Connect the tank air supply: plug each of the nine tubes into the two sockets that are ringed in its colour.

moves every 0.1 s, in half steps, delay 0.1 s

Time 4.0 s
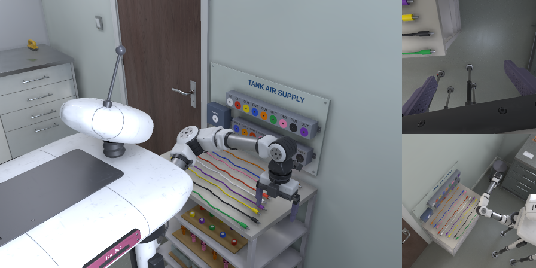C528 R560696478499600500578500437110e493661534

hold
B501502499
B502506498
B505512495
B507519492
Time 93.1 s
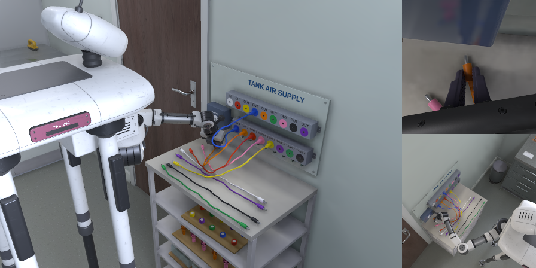C528 R521731645524586545588501452013e421666594

R487424483500504500500e475460499
R477412472500506500500e461450495
R469408463500508500500e454448491
R465408453500510500500e447452487
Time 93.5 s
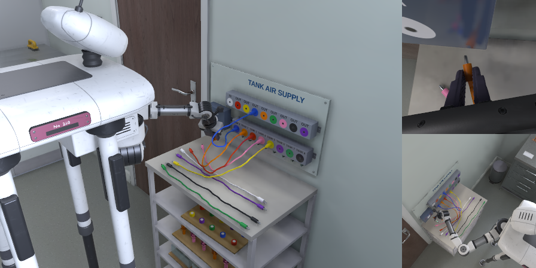C528 R517715641526586545586501449013e413657593

R464408448500512500500
R474408447500510500500e456450483
R494406445498510499500e477448488
R520410444497510501500e504448498
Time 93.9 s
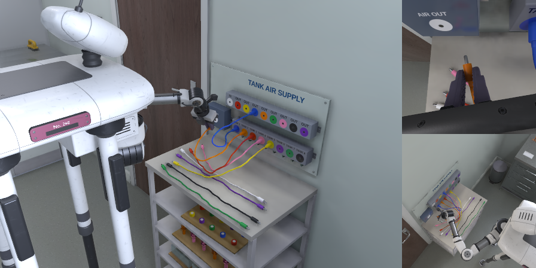C528 R511697631529585543583501444013e405649590

R544418447499510502500
R567426451500510500500
R578432456500512500500
R582438456501512498500e574462512
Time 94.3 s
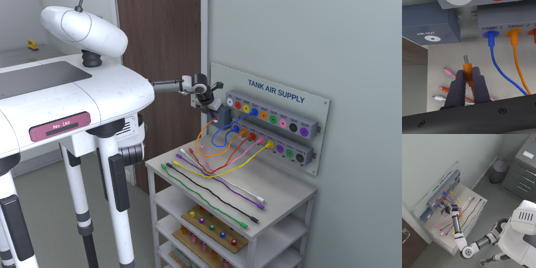C528 R519680620532586540578501438013e411640591

R583442455501510498500e575460508
R583448452501510498500e579466505
R582456449500510500500e578470503
R577472446500510500500e574478500
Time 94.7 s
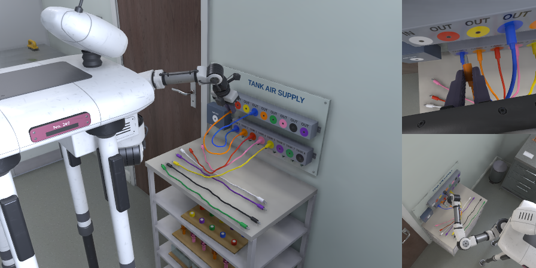C528 R539666609535586538572501431013e431630593

R571484445501508498500e567484498
R561496448499508497500e558492497
R553504455498506499500
R543512463500504500500
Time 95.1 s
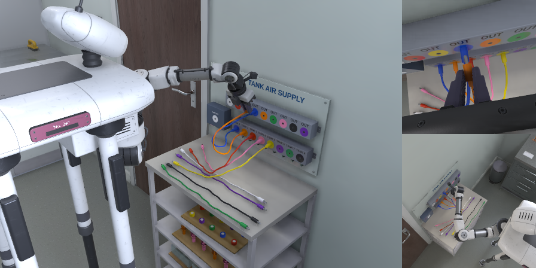C528 R553663598538585536568500427013e444628593

R534520471
R524524484
R512524496
R504516500
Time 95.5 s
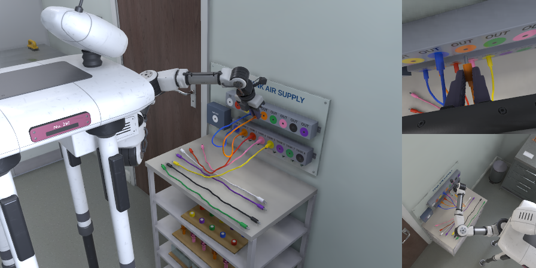C528 R559667593538585535567501426013e449629593

R500508500
hold
hold
hold
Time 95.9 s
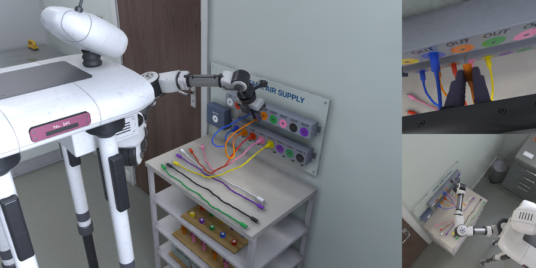C528 R559669593538585535567501426013e450630593

hold
R503498507497502501500
R507498511496502502500
R511500513496500502500
R512500512
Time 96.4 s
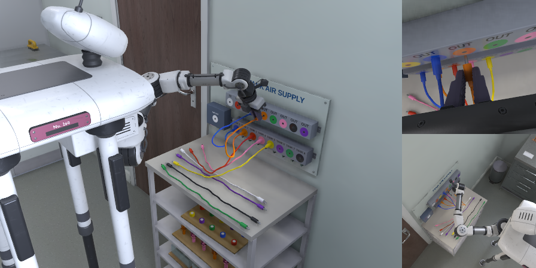C528 R560669595538586533566500425013e450631593

R513500513e508496498
R515500514501500498500
R518500516502500497500
R519500519505500496500
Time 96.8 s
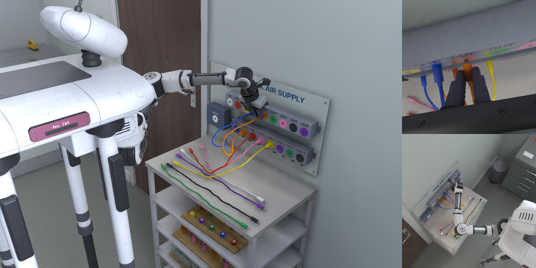C528 R563669597537587533567500425013e453631593

R519500519
R523500521504500493500
R519500519
R519500519
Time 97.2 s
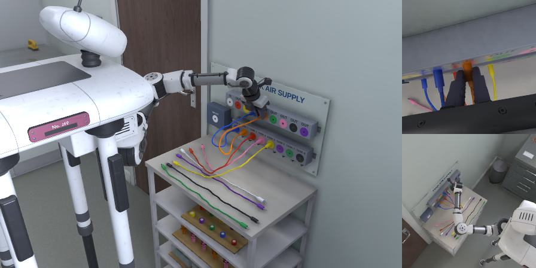C528 R564669598537587533567500425013e454631592

hold
hold
R513500513503500495500
R509500508502500497500
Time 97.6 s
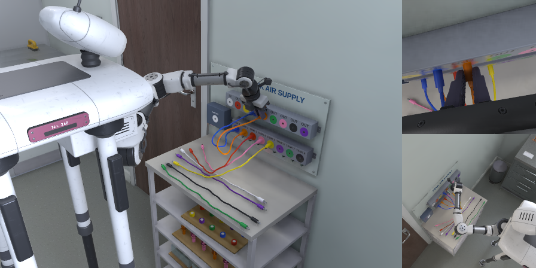C528 R564669598537587533567500425013e454631592

R502500504501500498500
R498500499500500500500
R498500499
R498500499499500502500
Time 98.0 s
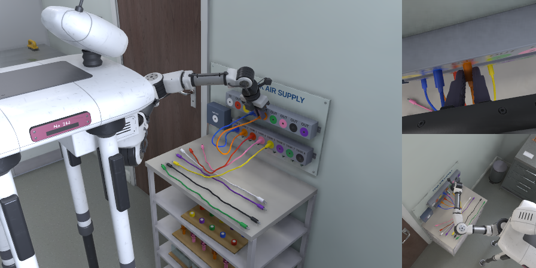C528 R564669598537587533567500425013e454631593

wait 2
R498500499500500500510
R497500498500500500509
hold
R497500498499500502500
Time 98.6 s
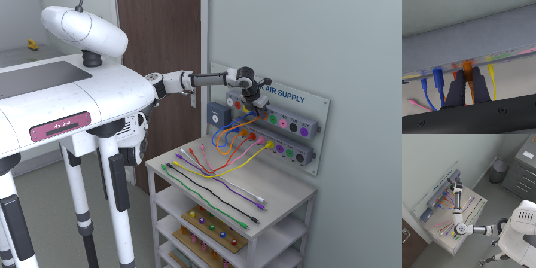C528 R564669598537586533567500425013e454632593

R498496499
R492484493e495484497
R482468484e486478496
R461456472500492500500e475470494
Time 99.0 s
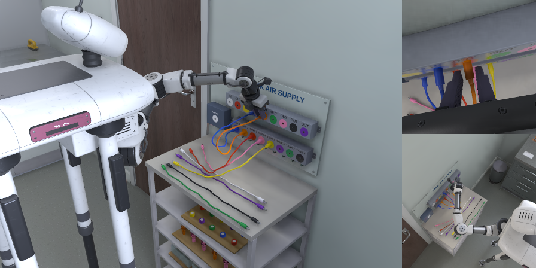C528 R563668597537587533567500425022e453630592

R443458463498482499500e466466494
R428470457500472500500e459460491
R418482453500466500500e459464491
R414492453500462500500e460468490
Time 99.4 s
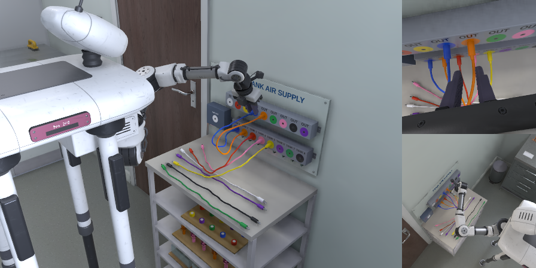C528 R552660590533587537575500434022e446623591

R413498455500462500500e462470489
R412504456500462500500e464476490
R411508458500462500500e465476488
R409520469499462502500e461482491
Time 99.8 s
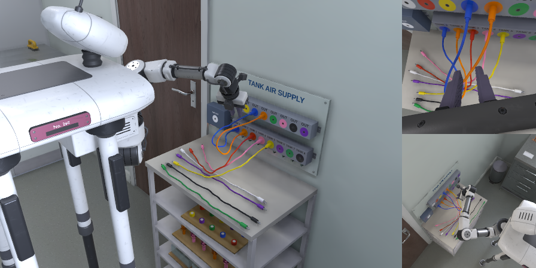C528 R534659580523586545590500456022e438617589

R410532483499460502500e459490494
R416548501499460502500e457502498
R424558517500462500500e459510499
R433566530500462500500
